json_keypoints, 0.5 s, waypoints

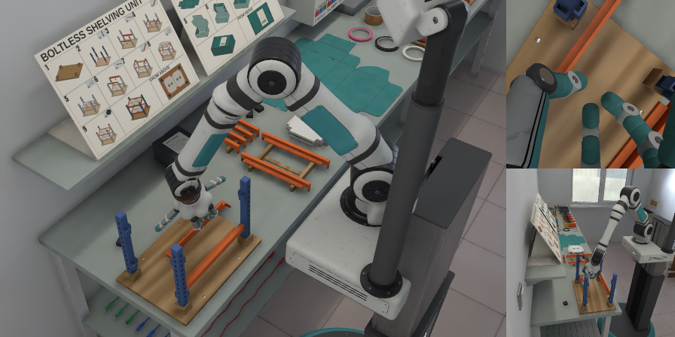R 498 124 124, 12 -35 -93, -94 25 -22, 22, tips 0 -19 146, 113 -37 129, 11 16 147, -11 15 146, -113 -37 129. Base. Camera -269 981 1417, 40 -59 -70, -82 -57 1
{"arm": {"points": [483.7, 166.2, 235.1, 518.1, 118.7, 128.3, 478.6, 129.3, 119.1], "thumb": [0.0, -18.9, 146.5], "index": [112.9, -36.6, 129.2], "middle": [10.8, 15.5, 146.8], "ring": [-11.1, 15.5, 146.5], "little": [-112.9, -36.8, 129.1]}, "base": [0.0, 0.0, 0.000]}

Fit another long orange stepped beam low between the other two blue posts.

{"arm": {"points": [505.3, 152.0, 167.9, 545.8, 122.2, 57.0, 504.7, 122.4, 49.8], "thumb": [0.0, -18.7, 147.2], "index": [112.6, -36.3, 129.2], "middle": [10.8, 15.7, 146.8], "ring": [-11.1, 15.6, 146.4], "little": [-112.6, -36.2, 128.6]}, "base": [-0.2, -0.2, 0.000]}
